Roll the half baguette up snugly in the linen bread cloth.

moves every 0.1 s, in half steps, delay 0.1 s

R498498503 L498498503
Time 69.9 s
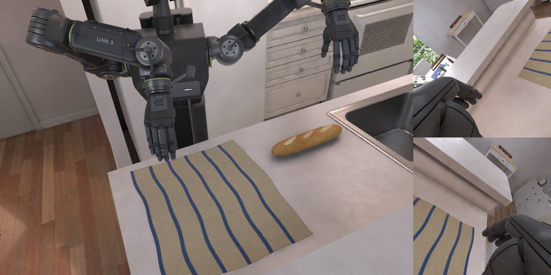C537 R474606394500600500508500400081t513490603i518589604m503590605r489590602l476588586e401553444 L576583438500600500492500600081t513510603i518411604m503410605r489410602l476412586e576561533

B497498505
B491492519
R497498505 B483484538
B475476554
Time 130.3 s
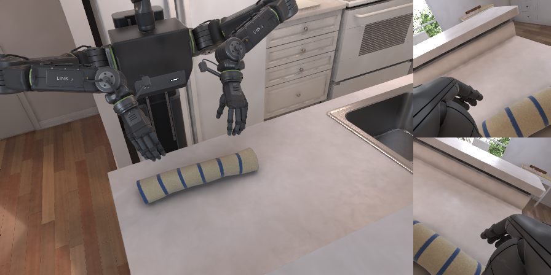C537 R460624416530595511537500407081t513492604i518584606m503586606r489586602l477584588e362577441 L506623434471595488463500593081t512507604i518414605m504414605r490414602l477417589e557568520

done
